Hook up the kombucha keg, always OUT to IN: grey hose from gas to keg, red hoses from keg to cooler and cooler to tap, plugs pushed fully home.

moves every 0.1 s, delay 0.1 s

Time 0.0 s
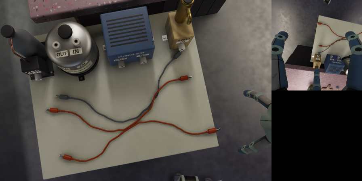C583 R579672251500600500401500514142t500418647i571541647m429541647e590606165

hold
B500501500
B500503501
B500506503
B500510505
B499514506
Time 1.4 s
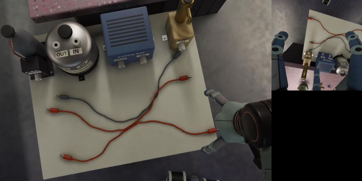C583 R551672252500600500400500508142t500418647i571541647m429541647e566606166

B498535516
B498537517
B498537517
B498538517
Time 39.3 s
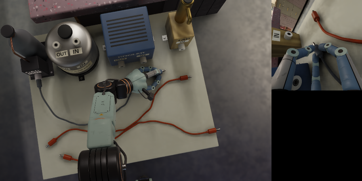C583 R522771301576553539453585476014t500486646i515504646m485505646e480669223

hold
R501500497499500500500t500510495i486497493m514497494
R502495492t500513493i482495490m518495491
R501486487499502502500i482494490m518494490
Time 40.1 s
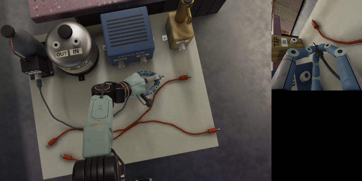C583 R519760294574558534444581484011t500489645i514505646m485506646e479658219

R475469500511517518500
R474469503512517519500
R473470505512516518500
R471469507512515519500
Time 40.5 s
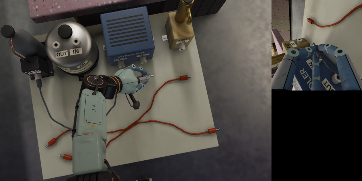C583 R508747294564571528424563514011t500489645i514505646m486506646e478646213

R471470507511514519500
R470468509511514520500
R469469510511514520500
R469470511510513520500
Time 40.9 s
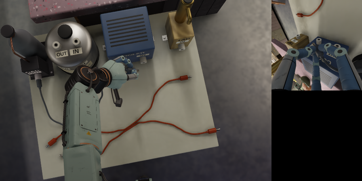C583 R493732298546583530415532543011t500489645i514505646m486506646e477636205

R468470512510512520500
R468472513509512521500t500509495i480494489
R468473514509512522500
R469474515508512522500
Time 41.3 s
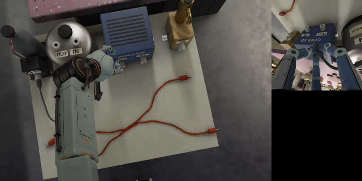C583 R478720304526590536421498561011t500489645i514505646m486506646e478632202

R470475515507512522500
R470477516506512523500
R469479517506512523500m519492490
R470483518505511523500
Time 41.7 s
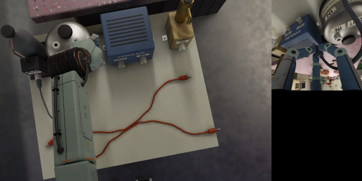C583 R466711310506591541436471571011t500489645i514505646m486506646e478632201

R469486519504510522500
R473495518502507518500
R477504516501505513500t500509496
R486509510500502508500
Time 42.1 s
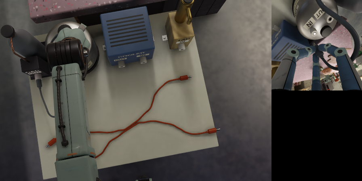C583 R453707318486588546457453577011t500489645i514505646m486506646e478635204

R494511504t500511494i481493490m518492490
R499507501500500500500i481492490
hold
hold
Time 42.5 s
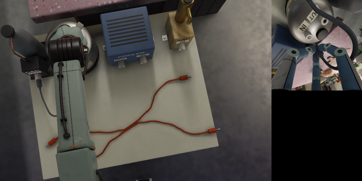C583 R450710320483587546460451578011t500490645i514504646m486506646e477639207

hold
hold
hold
hold
R501505499500500503500
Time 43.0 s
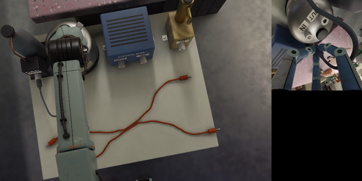C583 R450710320483587546460451577011t500490645i514504646m486506646e477639207

R502510498501500506500
R503512498502499507500
R504512498502500506500
R502510498
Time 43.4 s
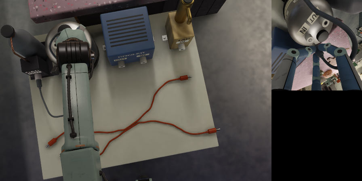C583 R451714319476584548464446576011t500490645i514504646m486506646e479637207

R500508499500500501500
R500508500
R501508500
R500505500
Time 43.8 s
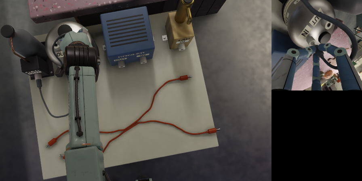C583 R451717319474584548465445576011t500490645i514504646m486506646e479638207

hold
hold
hold
R500503500t500515491i475490484m523488485
